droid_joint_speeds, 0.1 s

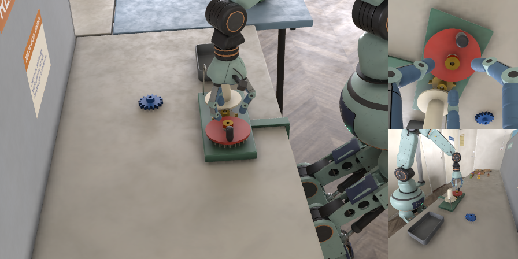R joints -25 15 109 -7 46 41, 393 190 111, 1 0 -100, 98 -19 1, 58, tips 0 -37 146, 32 19 147, -32 19 147. Torso joints 163. Base. Camera 505 1533 1004, -2 -82 -58, -100 5 -5

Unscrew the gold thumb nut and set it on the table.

[0.00, 0.03, 0.00, -0.01, -0.03, 0.01, 0.62, 0.000, 0.043, -0.008, -0.033, -0.023, -0.001, 0.033, -0.023, -0.001, 0.000, 0.000, 0.000, 0.00]
